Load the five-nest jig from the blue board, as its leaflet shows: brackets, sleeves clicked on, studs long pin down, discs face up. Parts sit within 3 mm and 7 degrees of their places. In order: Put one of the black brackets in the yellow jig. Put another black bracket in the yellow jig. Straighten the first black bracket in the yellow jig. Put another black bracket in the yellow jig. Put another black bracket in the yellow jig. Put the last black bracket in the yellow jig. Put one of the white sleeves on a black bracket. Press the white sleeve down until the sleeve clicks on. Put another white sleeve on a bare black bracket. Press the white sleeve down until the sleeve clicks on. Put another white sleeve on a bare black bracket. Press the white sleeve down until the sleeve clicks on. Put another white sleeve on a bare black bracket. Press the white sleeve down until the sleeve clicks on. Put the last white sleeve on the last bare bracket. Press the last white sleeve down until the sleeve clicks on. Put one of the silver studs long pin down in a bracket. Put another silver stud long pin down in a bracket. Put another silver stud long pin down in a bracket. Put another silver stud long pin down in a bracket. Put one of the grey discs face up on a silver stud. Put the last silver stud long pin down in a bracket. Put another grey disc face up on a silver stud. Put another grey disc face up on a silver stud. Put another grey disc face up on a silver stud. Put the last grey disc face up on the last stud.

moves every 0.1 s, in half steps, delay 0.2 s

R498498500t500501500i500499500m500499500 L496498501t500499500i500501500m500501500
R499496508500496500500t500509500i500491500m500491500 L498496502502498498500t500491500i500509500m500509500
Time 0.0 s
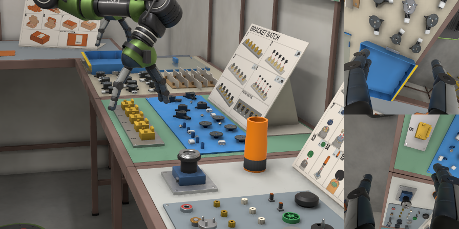C516 R484593590500600500583500556126t500425646i512574647m488574647e423529641 L444592818500600500417500444126t500575645i512426647m488426647e392506782

R506492521500490500500t500512500i500488500m500488500 L501494508505494495500t500488500i500512500m500512500
R512484551502476498500t500511500i500489500m500489500 L503490520512482488500t500489500i500511500m500511500
R522474584502460498500t500510499i500490499m500490499 L502482534521468480500t500489500i500511500m500511500
R524460620502442498500t500511500i500489500m500489500 L487472547528448473500t500489500i500511500m500511500
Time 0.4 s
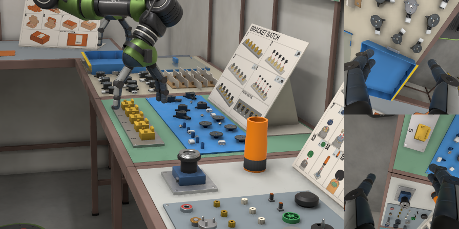C516 R485592592500600500580500560108t500437646i512562647m488562647e422530642 L445592819502600503419503441109t500564646i512438647m488438647e390507782

R520448649502428498500t500511500i500489500m500489500 L465460556531428469500t500489500i500511500m500511500
R509438667502418498500t500512500i500488500m500488500 L434454555529410467500t500489500i500511500m500511500
R494432673500412500500t500511500i500489500m500489500 L405450548521396468500t500489500i500511500m500511500
R480430665500414500500t500511500i500489500m500489500 L380452532512388472500t500489500i500511500m500511500
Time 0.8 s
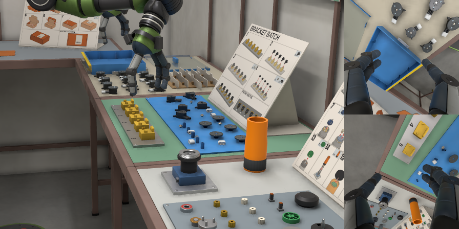C516 R489585613501600501554499584082t500450646i512549647m488549647e414532650 L442587828513597521446525420083t500551646i512451647m488451647e377519777

R468432649498418500500t500511500i500488500m500488500 L363456516502384477500t500489500i500511500m500511500
R464442617500432500500t500512500i500488500m500488500 L355460493491384481500t500489500i500512500m500512500
R469456584500450502500t500512500i500489500m500489500 L352464476483386484500t500488500i500512500m500512500
R479472548500470502500t500509498i500493499m500493499 L355468455473388486500t500495499i500504499m500504499
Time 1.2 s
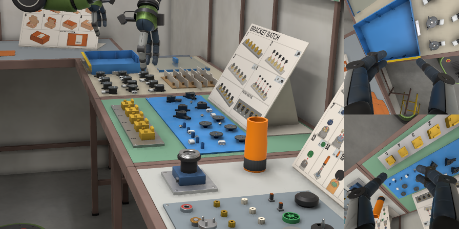C516 R485574638501600500512500599054t500463646i512535647m488535647e402533654 L422580832509594533506532405056t500537646i512464647m488464647e358528767

R488486524t500503500i500497500m500497500 L360470438466388487500t500484495i500512497m500512497
R495494509502494500500t500509498i500493499m500493499 L375470427462396490500t500495499i500504499m500504499
Rt500517495i500486497m500486497 L394470422460406490500t500486497i500511498m500511498
Rt500505499i500496499m500496499 L420474430464424492500t500505502i500498501m500498501
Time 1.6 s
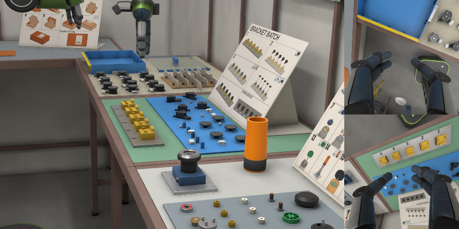C516 R483571644500600500499500600038t500472645i512528647m488528647e399533654 L400575824500598519562515423032t500524643i512475645m488475645e343532755

R498500498t500493502i500504501m500504501 L444480444471444495500
L466488465481466497500
L483494481
hold
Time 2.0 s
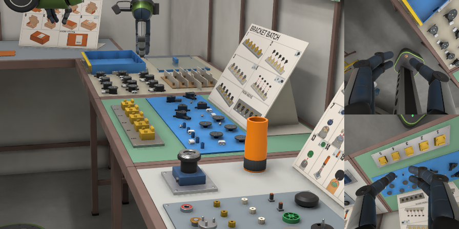C516 R483571644500600500498500600034t500474645i512525646m488525646e399533654 L389571814500600502585501448036t500527645i512474646m488474646e338533746

hold
hold
hold
hold
hold
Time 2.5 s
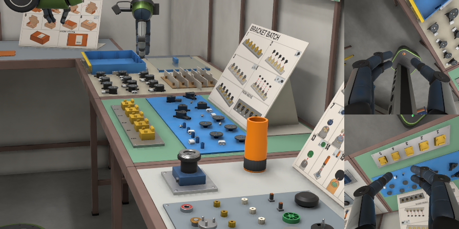C516 R483571644500600500498500600038t500472645i512527647m488527647e398533654 L388571813500600501587500450038t500528645i512473646m488473646e337533745

R498498498 L496498499
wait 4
R498504498 L498504498
R498518498e500518500 L498518498e500518502
R498536498e500536500 L498536498e500536502
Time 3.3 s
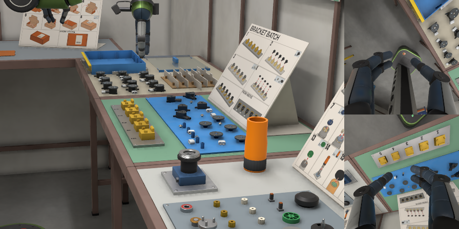C516 R483571644500600500498500600038t500472645i512527647m488527647e398533654 L388571813500600501587500450038t500528645i512473646m488473646e337533745

R498550498e500552500 L500550500e500552502
R498550498e502556500 L500550500e501556504
R498538498e502544500 L500538500e500544502
hold
